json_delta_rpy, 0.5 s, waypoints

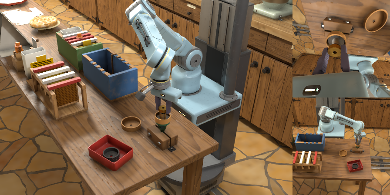R 472 337 966, -1 0 -100, 36 -93 0, 30. Base. Camera 1089 1165 1657, -47 -70 -53, -83 56 0

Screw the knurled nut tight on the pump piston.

{"arm": {"position": {"x": -13.7, "y": 1.1, "z": -1.3}, "rotation": {"roll": -0.4, "pitch": -0.2, "yaw": -56.1}, "grip": 0.01}}
